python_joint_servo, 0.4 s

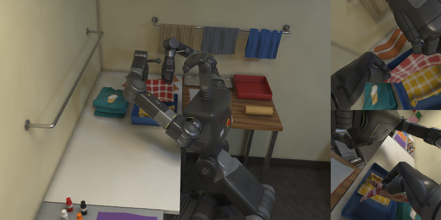R joints 104 62 -61 106 136 -101 -52, 358 -236 220, 0 1 -100, -39 92 0, 0, tips 10 38 124, 18 49 125, 4 52 126, -13 48 121, -28 49 109. L joints 126 0 -94 69 114 -59 2, 501 -176 220, 0 1 -100, -38 92 1, 0, tips 16 -37 126, 23 -51 126, 5 -51 125, -13 -47 122, -27 -48 109. Torso joints 183. Base. Camera -393 1483 1246, 34 -76 -55, -90 -44 4
right.servo_j([1.818, 1.084, -1.069, 1.854, 2.380, -1.754, -0.914])
right.gripper.move(0.000)
right.move_thumb(0.010, 0.038, 0.124)
right.move_index(0.018, 0.049, 0.125)
right.move_middle(0.004, 0.052, 0.126)
right.move_ring(-0.013, 0.048, 0.121)
right.move_little(-0.028, 0.049, 0.109)
left.servo_j([2.191, -0.005, -1.636, 1.202, 1.990, -1.032, 0.043])
left.gripper.move(0.000)
left.move_thumb(0.016, -0.037, 0.126)
left.move_index(0.023, -0.051, 0.126)
left.move_middle(0.005, -0.051, 0.125)
left.move_ring(-0.013, -0.047, 0.122)
left.move_little(-0.027, -0.048, 0.109)
torso.move(0.183)
base.move(0.000, 0.000, 0.000)

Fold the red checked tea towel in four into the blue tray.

right.servo_j([1.741, 1.156, -1.088, 1.791, 2.324, -1.798, -1.079])
right.move_thumb(0.018, 0.062, 0.115)
right.move_index(0.020, 0.036, 0.120)
right.move_middle(0.005, 0.043, 0.122)
right.move_ring(-0.013, 0.048, 0.122)
left.servo_j([2.108, -0.148, -1.635, 1.019, 1.942, -1.016, -0.006])
left.move_thumb(0.017, -0.065, 0.114)
left.move_index(0.019, -0.036, 0.120)
left.move_middle(0.005, -0.045, 0.122)
left.move_ring(-0.013, -0.048, 0.122)
left.move_little(-0.027, -0.049, 0.109)
